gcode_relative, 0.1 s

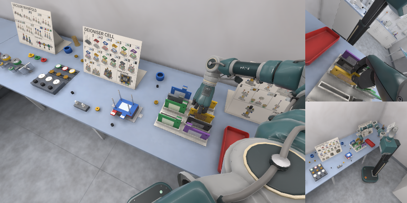R 332 -417 124, 0 0 -100, -62 79 0, 1, tips 15 37 124, 27 53 125, 7 54 125, -10 40 62, -21 40 56. Base. Head -27 55. Camera 117 -39 717, 51 -25 -82, -45 -89 0

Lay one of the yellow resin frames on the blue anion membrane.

G91 G1 X0.0 Y0.8 Z17.2 A0.0 B0.0 C0.0 S0.0
M100 (thumb) -1.8 -7.0 5.0
M100 (index) 1.5 3.2 2.1
M100 (middle) 0.5 4.0 2.0
